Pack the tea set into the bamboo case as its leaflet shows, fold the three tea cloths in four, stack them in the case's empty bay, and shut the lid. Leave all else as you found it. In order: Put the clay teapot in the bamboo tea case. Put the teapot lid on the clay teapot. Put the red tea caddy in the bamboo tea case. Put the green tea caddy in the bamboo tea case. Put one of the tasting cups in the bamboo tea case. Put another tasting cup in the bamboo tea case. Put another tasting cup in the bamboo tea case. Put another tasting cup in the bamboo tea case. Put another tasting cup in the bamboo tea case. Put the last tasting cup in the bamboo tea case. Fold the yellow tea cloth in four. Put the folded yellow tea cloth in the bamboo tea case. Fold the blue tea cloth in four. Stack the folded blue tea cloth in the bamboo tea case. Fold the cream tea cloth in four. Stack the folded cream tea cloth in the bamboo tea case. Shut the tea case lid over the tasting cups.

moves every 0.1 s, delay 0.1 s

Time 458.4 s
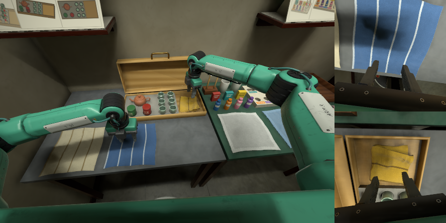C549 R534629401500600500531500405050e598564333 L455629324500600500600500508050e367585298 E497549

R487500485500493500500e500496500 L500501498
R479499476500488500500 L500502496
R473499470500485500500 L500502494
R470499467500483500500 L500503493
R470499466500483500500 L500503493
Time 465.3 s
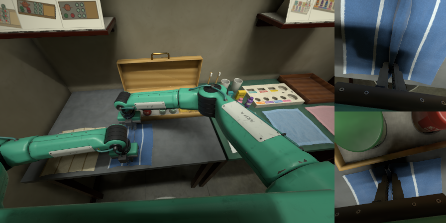C549 R451654354500600500600500507008e540578335 L455653311500600501600500507009e365596289 E497549

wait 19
R501498499 L501499499
R501493499 L501494499
R500485500 L501485500
R500478500 L500479499
R501475500 L500476499
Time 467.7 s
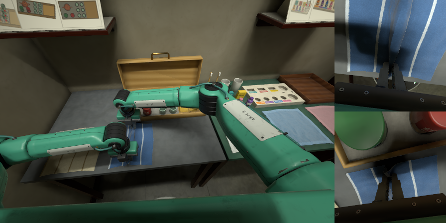C549 R451651354500600500600500507008e540577335 L455650311500600500600500507009e365595290 E497549

R502476499 L501476500
R502476499 L501476500
R502476500 L502476500
R502476500 L502476499
R501476499 L502477499
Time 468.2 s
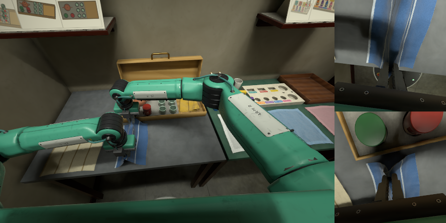C549 R452637354500600500600500507008e542569337 L455636311500600501600500507009e364589292 E497549

R502476499 L502477499
R502477499 L502478500
R502482499 L502482500
R501488499 L501488499
R501494499 L501494499
